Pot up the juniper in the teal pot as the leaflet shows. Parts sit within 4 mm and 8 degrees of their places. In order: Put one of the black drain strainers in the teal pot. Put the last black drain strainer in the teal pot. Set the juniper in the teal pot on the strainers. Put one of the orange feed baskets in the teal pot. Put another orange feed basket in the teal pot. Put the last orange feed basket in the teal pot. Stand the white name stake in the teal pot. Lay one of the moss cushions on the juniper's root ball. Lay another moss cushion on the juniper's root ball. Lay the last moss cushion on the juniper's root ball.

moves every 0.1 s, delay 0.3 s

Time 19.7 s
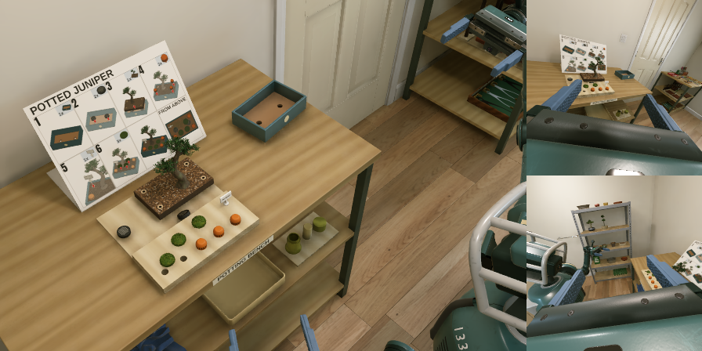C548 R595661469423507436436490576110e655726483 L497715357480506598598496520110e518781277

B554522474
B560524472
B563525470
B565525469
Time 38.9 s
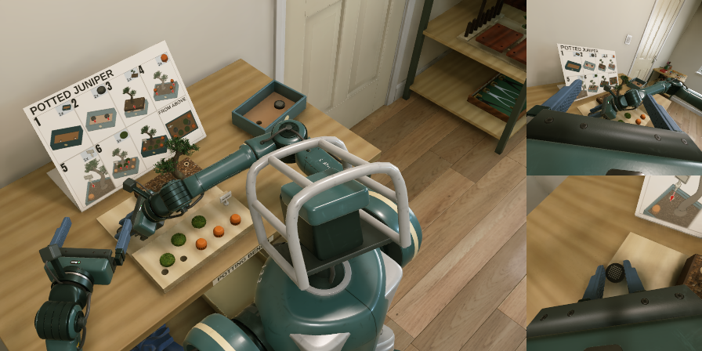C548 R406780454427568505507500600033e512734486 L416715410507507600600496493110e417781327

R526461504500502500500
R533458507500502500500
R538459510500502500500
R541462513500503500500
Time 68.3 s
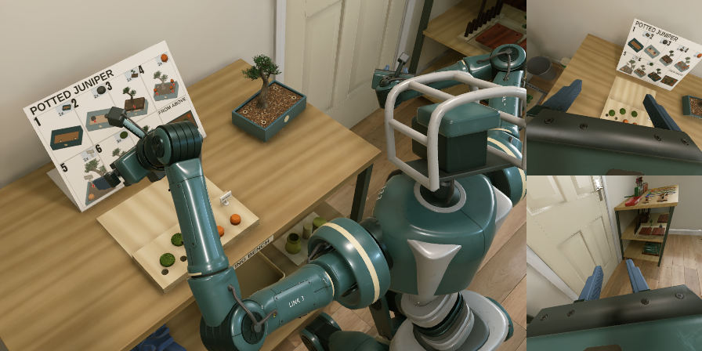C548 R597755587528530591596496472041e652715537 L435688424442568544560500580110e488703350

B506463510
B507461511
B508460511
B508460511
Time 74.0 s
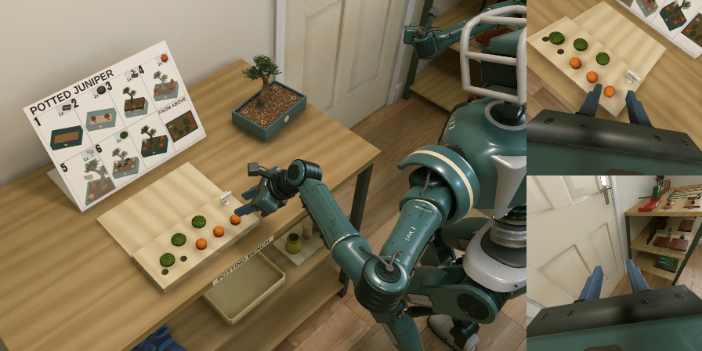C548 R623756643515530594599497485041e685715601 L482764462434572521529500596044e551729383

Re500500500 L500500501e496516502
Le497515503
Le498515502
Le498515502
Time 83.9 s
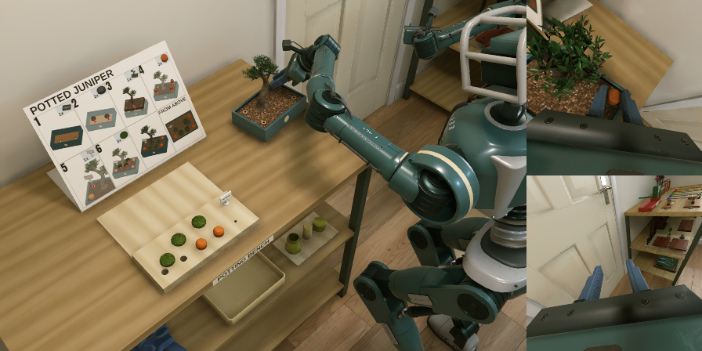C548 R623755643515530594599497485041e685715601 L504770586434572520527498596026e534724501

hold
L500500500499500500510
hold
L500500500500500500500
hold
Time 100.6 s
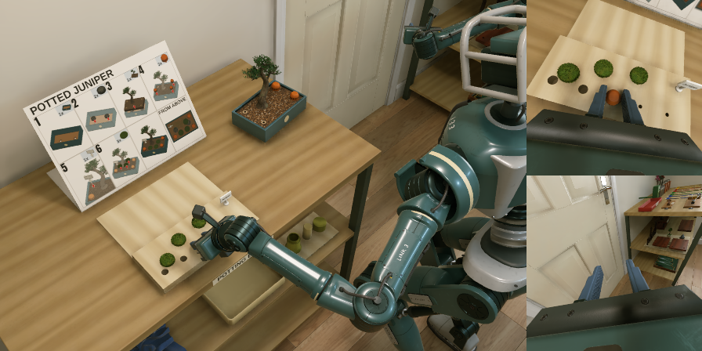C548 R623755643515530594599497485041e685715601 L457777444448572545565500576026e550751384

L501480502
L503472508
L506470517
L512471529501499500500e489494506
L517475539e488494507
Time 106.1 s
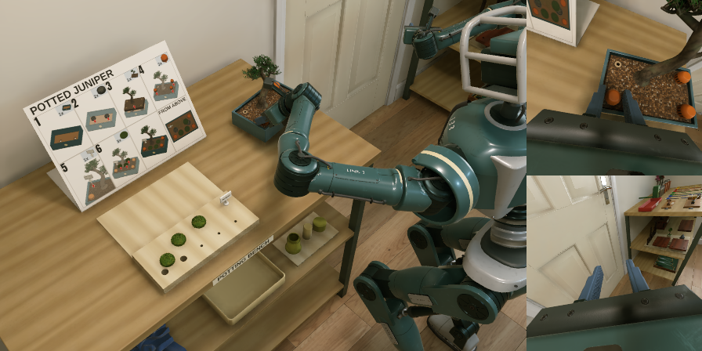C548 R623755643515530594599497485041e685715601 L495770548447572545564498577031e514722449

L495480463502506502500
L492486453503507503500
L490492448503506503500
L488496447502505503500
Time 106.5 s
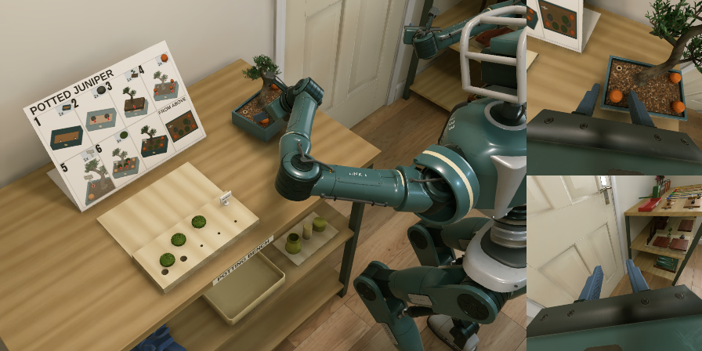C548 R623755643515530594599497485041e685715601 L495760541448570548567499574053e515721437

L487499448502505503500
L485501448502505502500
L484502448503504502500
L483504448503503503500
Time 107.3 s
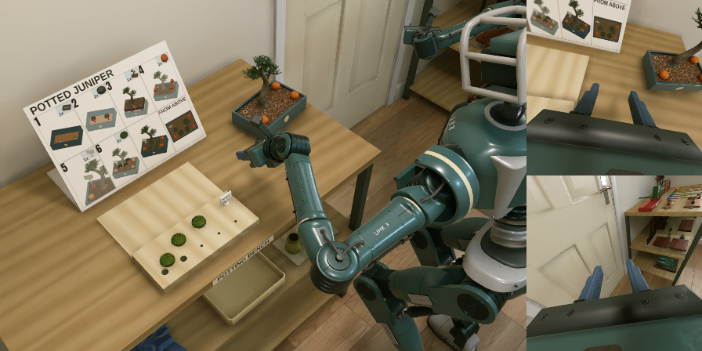C548 R623755643515530594599497485041e685715601 L484758497449561561577500564053e538741392

L484513468503502502500
L488511479502502502500
L494506490
hold
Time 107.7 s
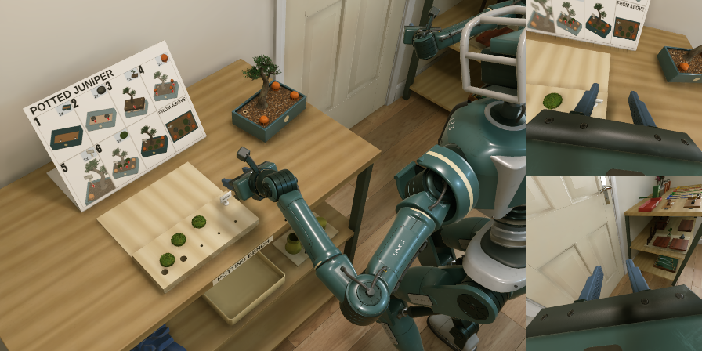C548 R623755643515530594599497485041e685715601 L476762478450556566579500561053e550749384

hold
L500501500
hold
L500500500
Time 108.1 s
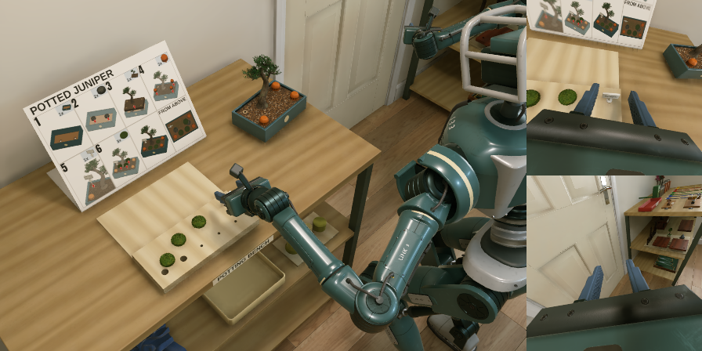C548 R623755643515530594599497485041e685715601 L474764474450554567580500560053e551750383

hold
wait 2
L497503503500497500500
L495505505500494500500
L494507507500492500500
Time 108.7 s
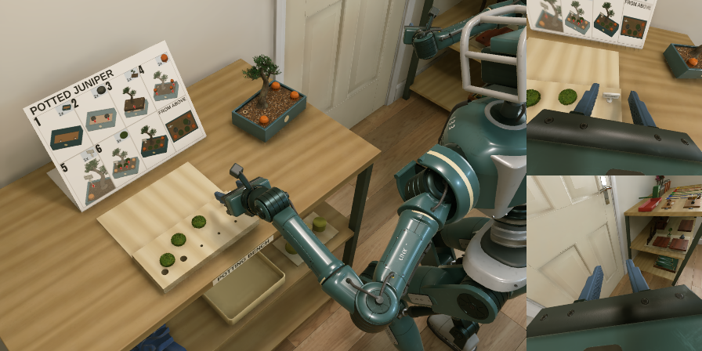C548 R623755643515530594599497485041e685715601 L474764474450555567580500560053e551749383

L494508507500492500500
L495511505500495500500
L497513504500498500500
L498514501
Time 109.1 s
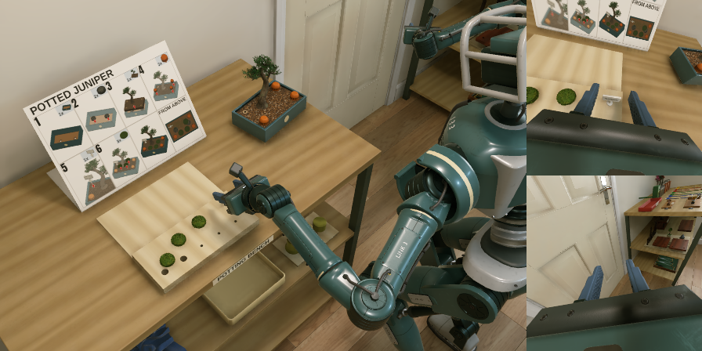C548 R623755643515530594599497485041e685715601 L471767477443555561573500568053e549747385

L500513500
L500508500
hold
hold
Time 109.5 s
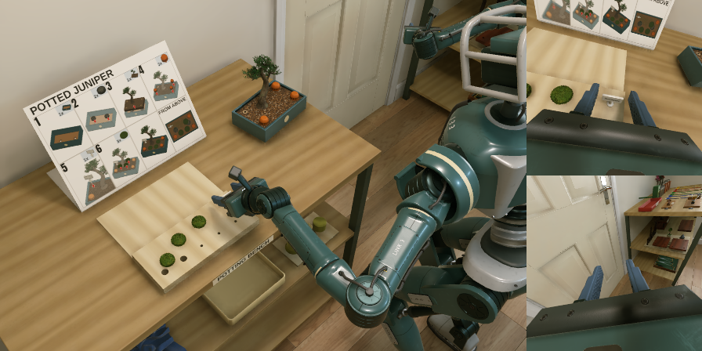C548 R623755643515530594599497485041e685715601 L470772478442555561573500569053e548747385

L500500499500500500479
hold
hold
hold
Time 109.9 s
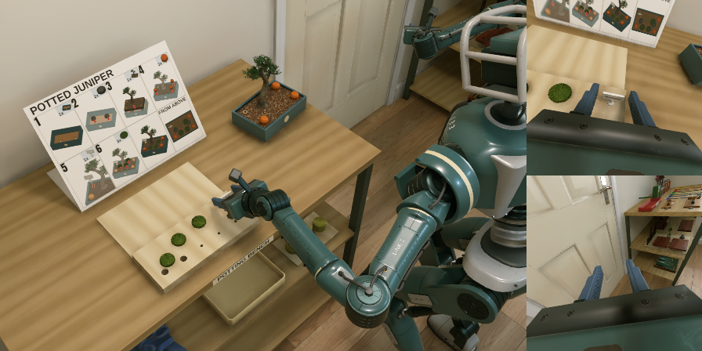C548 R623755643515530594599497485041e685715601 L470773478442555561573500569049e548747385

hold
hold
L500490501
L500479503500499500500
L502472511
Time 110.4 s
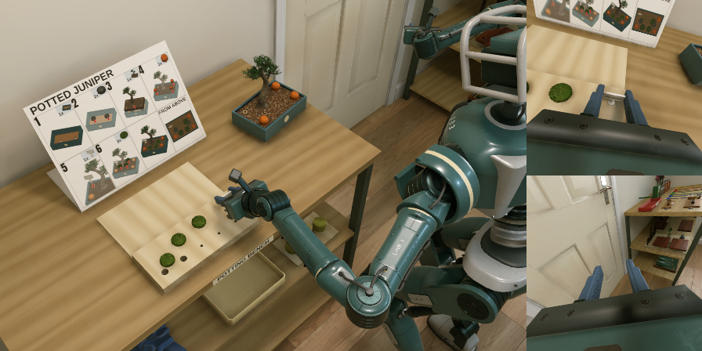C548 R623755643515530594599497485041e685715601 L470773477442555561573500569035e548747385

L505471521500498500500
L508474536500497500500
L511479547501497500500
L513486554501497500500
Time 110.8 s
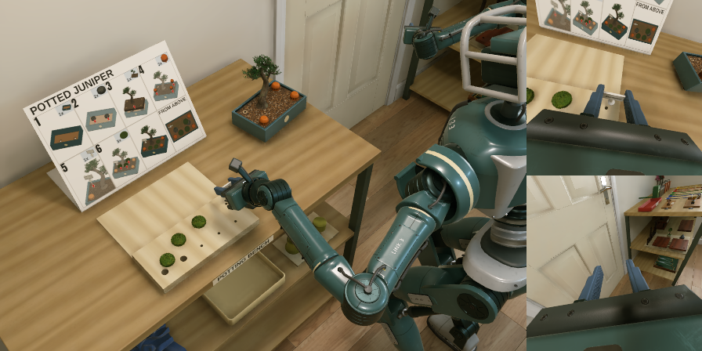C548 R623755643515530594599497485041e685715601 L471763482441555560571500570035e544745387

L513490554
L513492555500498500500
L513493555500497500500
L512494555e473475552
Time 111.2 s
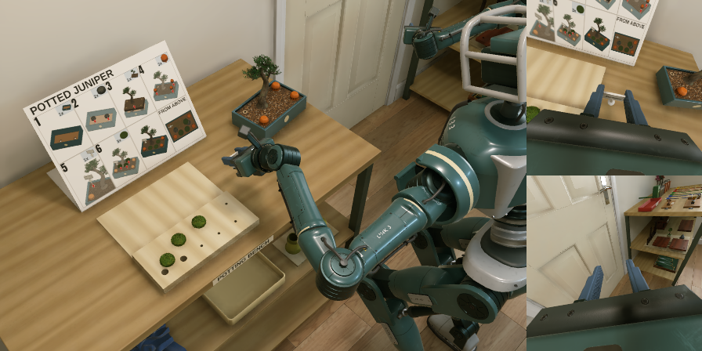C548 R623755643515530594599497485041e685715601 L477756506439554558568499573035e530736400

L512494555501498500500e478476554
L511495555501498501500e483477555
L510498555500498501500
L507501554500498500500
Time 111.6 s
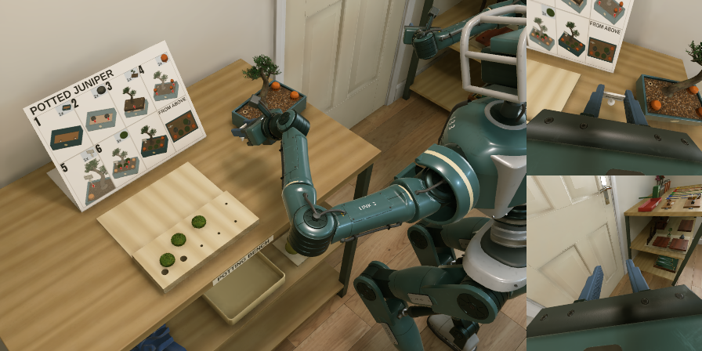C548 R623756643515530594599497485041e685715601 L482753529437554556566499575035e519726421

L505505550
L503507540501499500500
L502507527
L501504512
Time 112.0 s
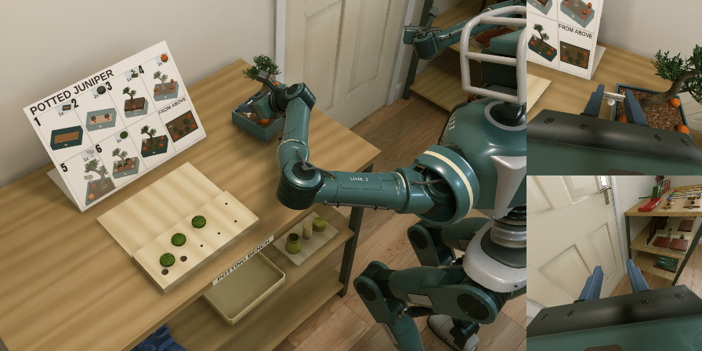C548 R623755643515530594599497485041e685715601 L484754549436555554564499577035e514720444

L500501504
L500500500
hold
hold
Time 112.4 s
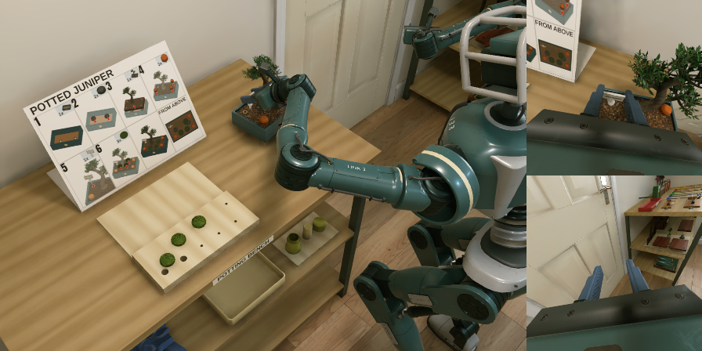C548 R623755643515530594599497485041e685715601 L485756556435554554563499577035e514721452

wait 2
L496502504
L491505507e501498509
L490508509e500501508
L492508507e500502508
L495510504
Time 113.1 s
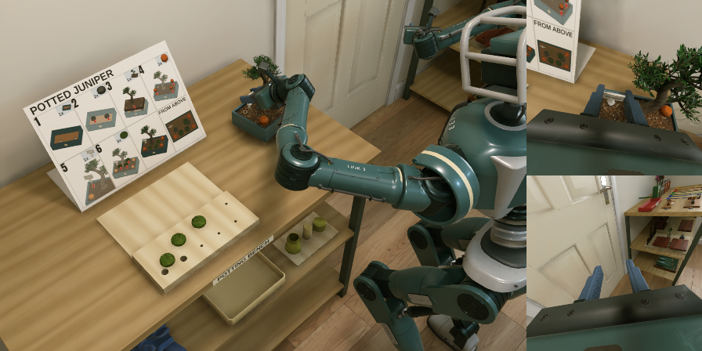C548 R623755643515530594599497485041e685715601 L483757558435554554563499577035e514720453

L498511502
L500512500
L500512500
L500511500
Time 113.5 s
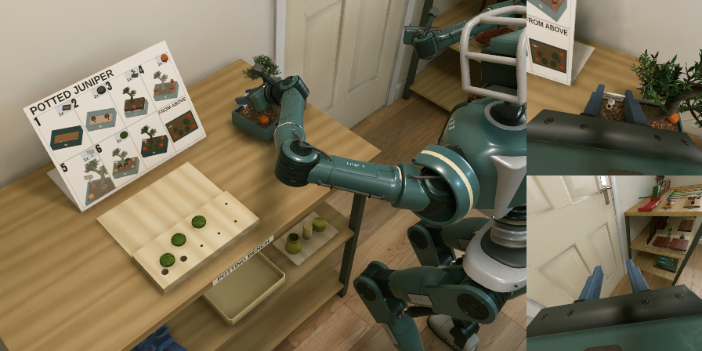C548 R623755643515530594599497485041e685715601 L481761560435554554563498577035e514722455

L500510500
hold
L500502500
hold
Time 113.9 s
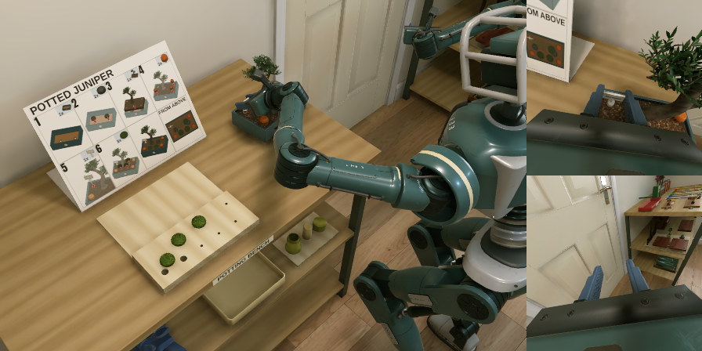C548 R623755643515530594599497485041e685715601 L481765560435554554563498577035e514724456

hold
hold
L500500500500500500510
hold
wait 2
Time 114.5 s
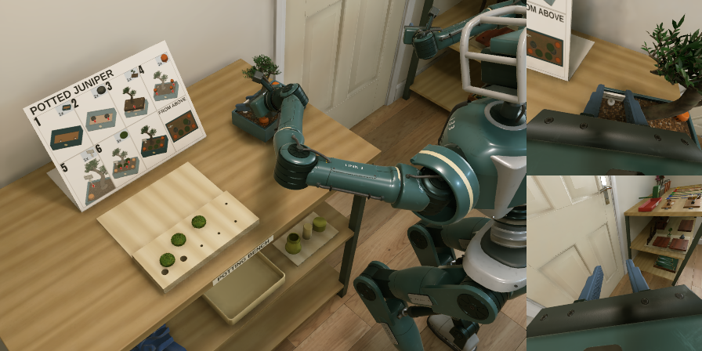C548 R623755643515530594599497485041e685715601 L481766560435554554563498577036e514724456

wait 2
L505494495
L510488490
L511484482
L508485473
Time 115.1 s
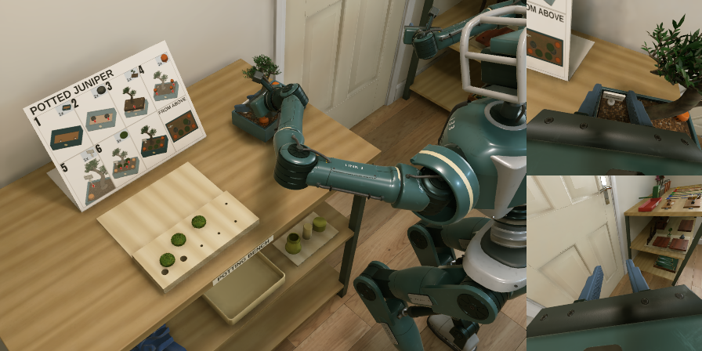C548 R623755643515530594599497485041e685715601 L481766560435554554563498577045e514724455

L504488460e502496459
L500492451500501500500
L496498447
L493503446500502500500
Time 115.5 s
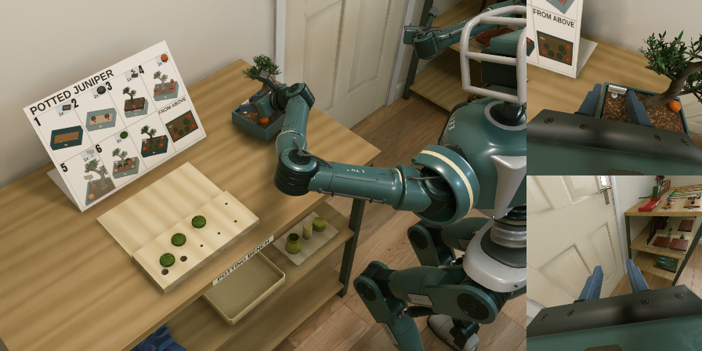C548 R623756643515530594599497485041e685715601 L485759550435554554563499577045e514722443

L491506448500502500500
L491507452500502500500
L492506463500502500500
L494504475
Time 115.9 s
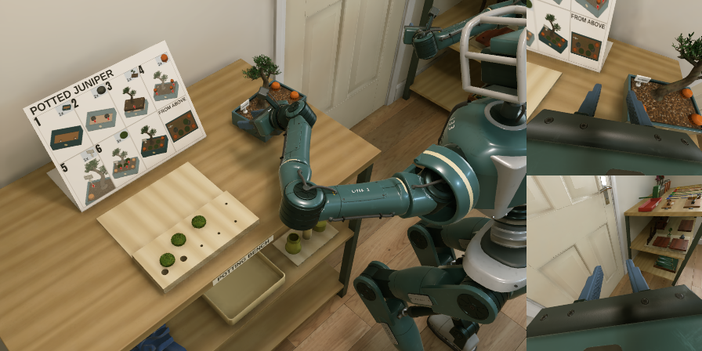C548 R623755643515530594599497485041e685715601 L483759528436553556565499576045e519728420

L497502488
L499501496500500500500
hold
hold
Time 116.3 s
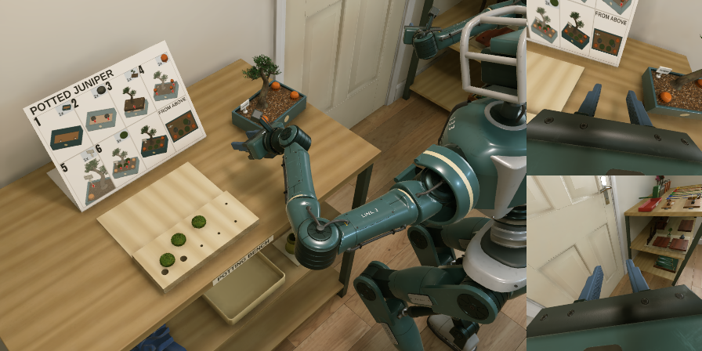C548 R623755643515530594599497485041e685715601 L480761514437553557567499575045e524733408

hold
R498499500500499501500
R492498501501497503500
R484495502503495505500
R475492502504492508500
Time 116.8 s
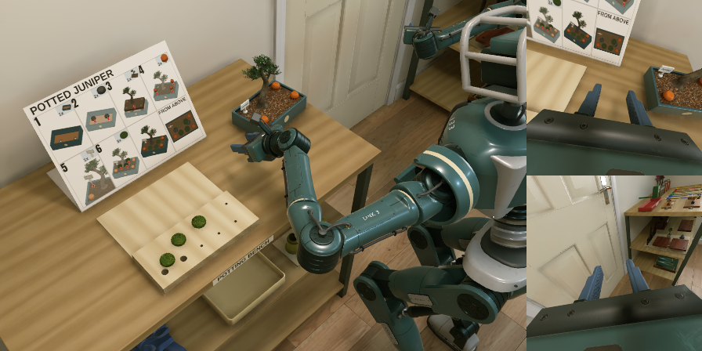C548 R623755643514530594599497486041e685715601 L480761514437553557567499574045e525733408

R467488501504489511500
R459484499505486513500
R450479496506483515500
R442475492507479517500
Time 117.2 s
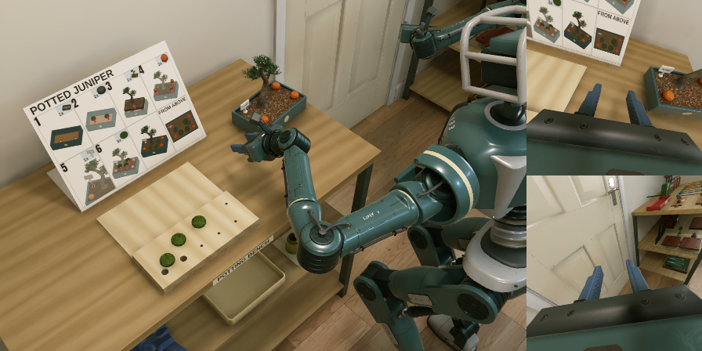C548 R615753643504527596600506494041e683715602 L480761514437553557567499575045e525733408

R437470485507476519500
R433466477506473520500e487498500
R430462467506469519500e486498500
R429459457506466518500e485499500
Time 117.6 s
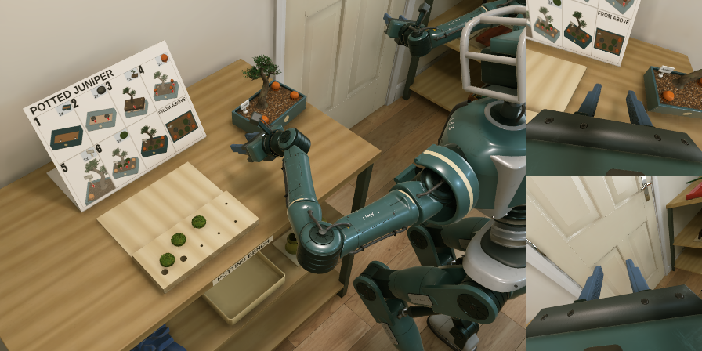C548 R594744641474516595594528521041e678715602 L480761514437553557567499575045e525733408

R431458446506464517500e483500500
R435460435506462515500e482501500
R442462425506460512500e482503500
R450466417507460509500e481502499
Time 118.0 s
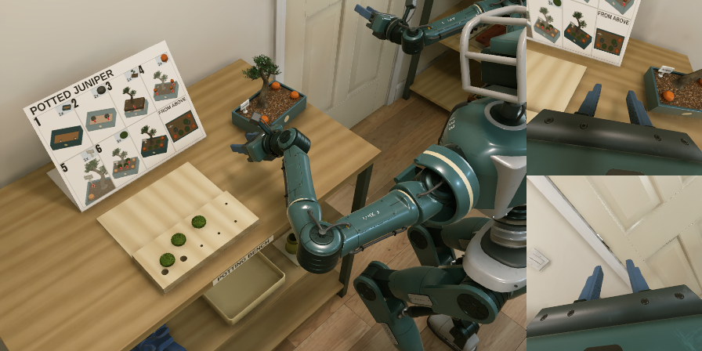C548 R565727626433496574565547560041e672714602 L480761514437553557567499575045e525733408

R459472412507460505500e479502498
R469481410508460500500e480503498
R478490411510462497500e480504498
R487500416511465493500e479505497
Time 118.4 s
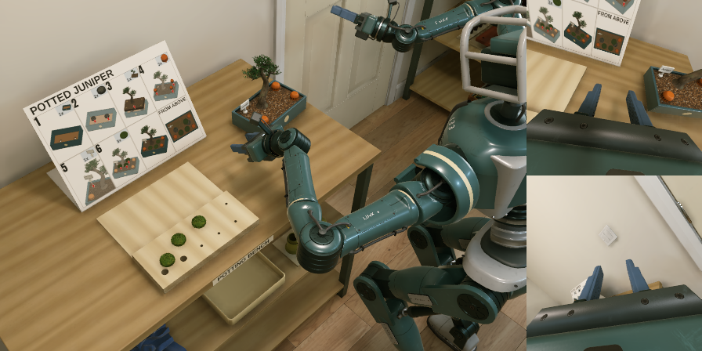C548 R542712594406478527514547587041e663715601 L480761514437553557567499575045e525733408

R493508423512469490500e479506497
R498515432514473487500e479507497
R501521444515477486500e479507496
R503525455516482485500e480506495
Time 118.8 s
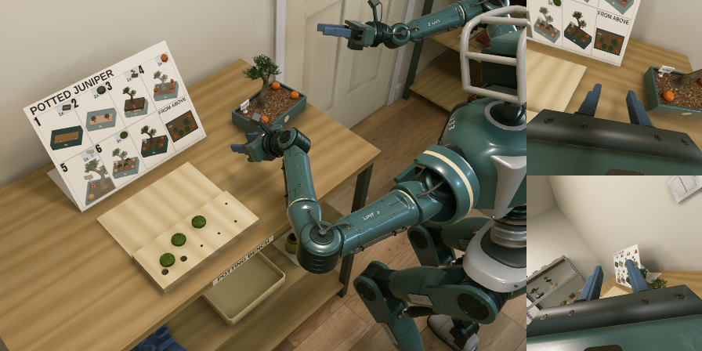C548 R533710555406487469466533588041e654716600 L480761514437553557567499575045e525733408

R502529469517488483500e481507495
R501529481517493483500e480507494
R500527491516497484500e484506495
R499525499515501485500e483506494
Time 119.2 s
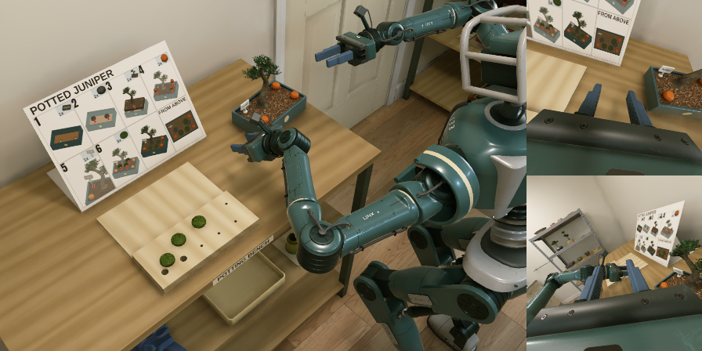C548 R534718537417512446450524583041e646718598 L480761514437553557567499575045e525733408

R498521505514504487500e485505494
R498518511513507488500e486505494
R498514514512508489500e487504494
R497510516511509491500e489504495
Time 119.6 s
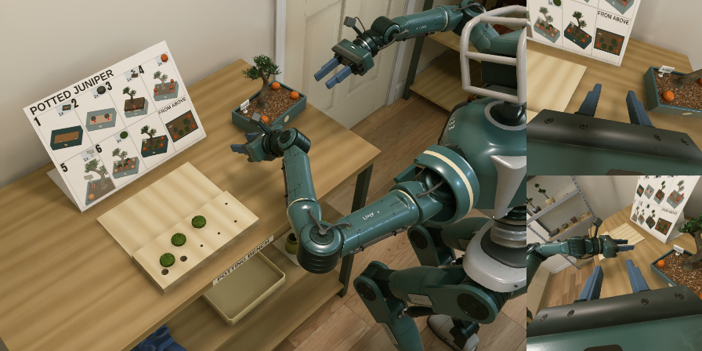C548 R534730534425545452454515587041e639721596 L480761514437553557567499575045e525733408

R497508516509510493500e489505495
R498506517508510494500e490504495
R499504515506509495500e493502496
R499502513505508496500e495501497
